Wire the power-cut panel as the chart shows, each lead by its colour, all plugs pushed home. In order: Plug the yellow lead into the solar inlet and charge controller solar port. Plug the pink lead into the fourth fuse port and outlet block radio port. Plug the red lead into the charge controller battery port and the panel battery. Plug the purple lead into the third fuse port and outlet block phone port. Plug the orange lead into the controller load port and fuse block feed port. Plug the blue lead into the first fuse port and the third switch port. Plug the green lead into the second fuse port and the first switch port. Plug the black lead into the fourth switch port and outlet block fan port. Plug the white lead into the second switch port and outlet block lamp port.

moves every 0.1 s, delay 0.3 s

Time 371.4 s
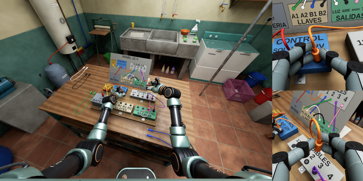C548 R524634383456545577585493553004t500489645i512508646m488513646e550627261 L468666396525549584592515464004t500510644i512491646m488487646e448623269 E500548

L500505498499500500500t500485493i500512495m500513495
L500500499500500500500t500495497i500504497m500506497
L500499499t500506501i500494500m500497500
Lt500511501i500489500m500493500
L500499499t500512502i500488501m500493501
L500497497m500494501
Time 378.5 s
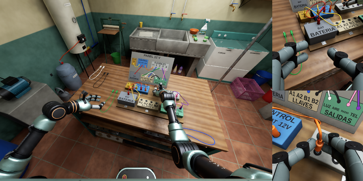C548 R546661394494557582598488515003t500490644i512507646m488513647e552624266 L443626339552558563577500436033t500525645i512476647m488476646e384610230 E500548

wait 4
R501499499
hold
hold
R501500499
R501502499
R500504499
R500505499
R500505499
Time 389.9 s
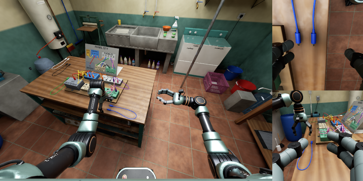C548 R538628352405504531531500595032t500475646i512524647m488524647e586624254 L440666354500600501467501406085t500555646i512454646m488453646e440620275 E500548

Lt500491493
Lt500497498i500501499m500502499
L499501499500499499500t500499498i500500499m500500499
L499512500500498499500t500496498i500501500m500501500
L498523501499497500500t500490498i500505499m500505499
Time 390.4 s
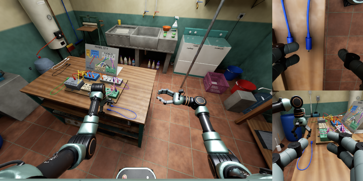C548 R538628352405504531531500595032t500475646i512524647m488524647e586624254 L440671353500600500467500406063t500542641i512462639m488462639e439621274 E500548

L499526500499497500500t500498498i500499500m500499501
L500521500t500500497m500499500
L501513503
L502504507
L503500510m500499500
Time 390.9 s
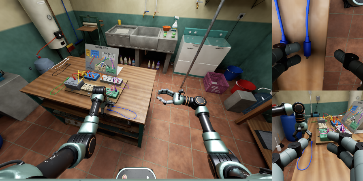C548 R538628352405504531531500595032t500475646i512524647m488524647e586624254 L440682354500600499471499404057t500538639i512464639m488463639e439620274 E500548

L504499510
L502499507
hold
hold
Lt500498498i500504494m500504494
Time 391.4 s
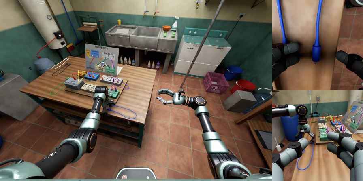C548 R538628352405504531531500595032t500475646i512524647m488524647e586624254 L441683358500600499471499404059t500539637i512462639m488462638e440617279 E500548

Lt500488492i500512492m500512492
Lm500512493
Li500510496m500511496
Li500507499m500506499
Li500505500m500505500
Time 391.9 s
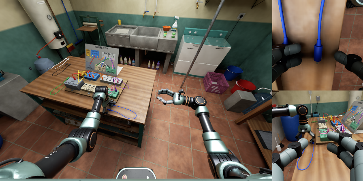C548 R538628352405504531531500595032t500475646i512524647m488524647e586624254 L441683359500600499471499404046t500532633i512469633m488469633e440617279 E500548

Lt500498500m500503500
Lt500495501i500502500
hold
L500503498
L499506497t500499500
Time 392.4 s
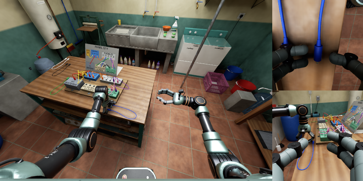C548 R538628352405504531531500595032t500475646i512524647m488524647e586624254 L441683359500600499471499404031t500526629i512478631m488478631e440617279 E500548

L499507497
L499505499
L500503499
hold
hold
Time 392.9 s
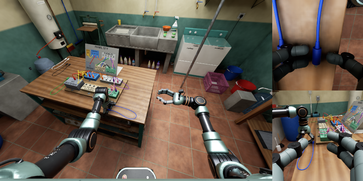C548 R538628352405504531531500595032t500475646i512524647m488524647e586624254 L441686358500600499471499404026t500522630i512479631m488479631e440617279 E500548

Lt500496500i500504500m500504500
Li500505500m500505500
Lt500496500i500505500m500505500
Lt500497500i500505500m500505500
Lt500497500i500505500m500505500
Lt500497500i500505500m500505500
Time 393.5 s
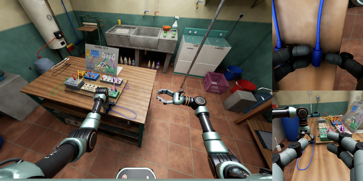C548 R538628352405504531531500595032t500475646i512524647m488524647e586624254 L441686358500600499471499404021t500520630i512482631m488481631e440617279 E500548

Lt500497500i500505500m500505500
Lt500501500i500505500m500505500
Lt500498498i500502499m500502499
Lt500493495i500505496m500505496
Lt500487491i500508494m500508494
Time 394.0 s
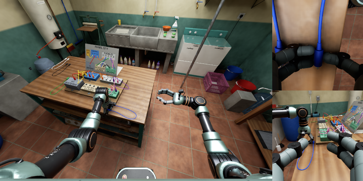C548 R538628352405504531531500595032t500475646i512524647m488524647e586624254 L441686358500600499471499404011t500516630i512488631m488487631e440617279 E500548

Lt500486492i500509494m500509494
Li500510495m500510495
hold
hold
R500502499 L500484505501501499500
R500505500 L500468511503502498500
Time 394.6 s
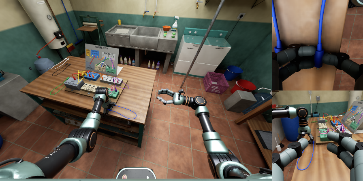C548 R538628352405504531531500595032t500475646i512524647m488524647e586624254 L441686358500600499471499404008t500514628i512489630m488489629e440617279 E500548

R501508500 L501452516505505496500
R501510500 L502445517506510493500
R501511500 L505441517509517489500
R500511500 L507443515512523486500
R500511500 L507447512514527485500
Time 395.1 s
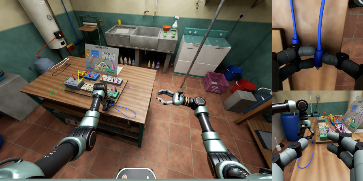C548 R539631353405503531531500595032t500475646i512524647m488524647e585624255 L441675362503600503467504406008t500514628i512489630m488489630e439616280 E500548

R499511500 L507453508515529486500
R500511500500501499500 L508457505517529487500
R500511499 L508458503518529487500
R500511498 L507461501519528488500
R500512498 L507460499521528488500
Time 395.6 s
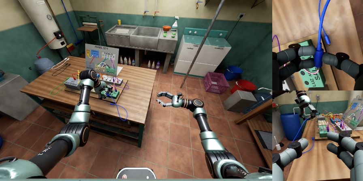C548 R539637353405503531531500595032t500475646i512524647m488524647e584624256 L446646370531594517436534431008t500514628i512489630m488489630e430613283 E500548

R500512499 L506460497522527488500
R499511498 L505460495523526488500
R499511498 L504458493525525488500
R499511497 L502458492526523488500
R499511497 L500456490527521488500
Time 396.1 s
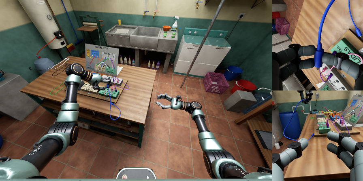C548 R539644353405504532532500595032t500475646i512524647m488524647e583624257 L451625371561576525425565487008t500514628i512489630m488489630e419611283 E500548

R499511497 L499455488528520488500
R499511497 L497454486529518487500
R499511497 L495452486530516486500
R498510496500499500500 L491451484531514486500
R498510496 L489451483530512486500t500488494i500511494
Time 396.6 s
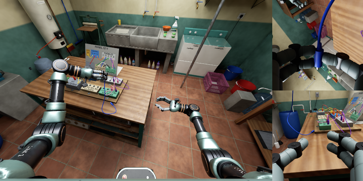C548 R539651352405504532532500595032t500475646i512524647m488524647e581624259 L452601367584548524447569549008t500514628i512489630m488489630e408608281 E500548

R499508497 L490461486524509488500
R499505497 L494471490517506491500
R500502498 L498474495509503495500
L500473498
L501474499
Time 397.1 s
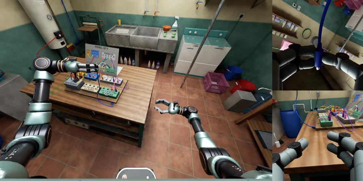C548 R538656351405504531531500595032t500475646i512524647m488524647e580624260 L448576360597514519477541588008t500514629i512490630m488489630e398604278 E500548

L500476498
L500477498
L500478498
L501479499
L501479499
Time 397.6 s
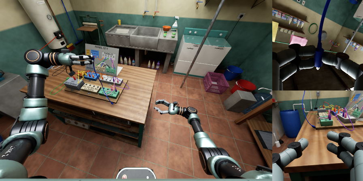C548 R538657351405504531531500595032t500475646i512524647m488524647e579624260 L447563359598509517481535592008t500514629i512490630m488489630e396599281 E500548

L501479499
L503479498
L517483499
L532488501
L541490502
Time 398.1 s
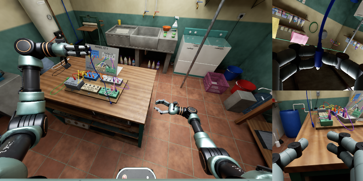C548 R538657351405504531531500595032t500475646i512524647m488524647e579624260 L447552359598509517481535592008t500514629i512490630m488489630e396594285 E500548

L542491502
L542490501
L541490501
L540491501
L540491501
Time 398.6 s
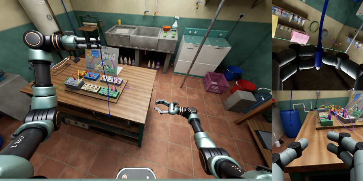C548 R538657351405504531531500595032t500475646i512524647m488524647e579624260 L465545360598508517481535592008t500514629i512490630m488489630e411596293 E500548

L539490501
L540490502
L540491502
L540491501
L541490501
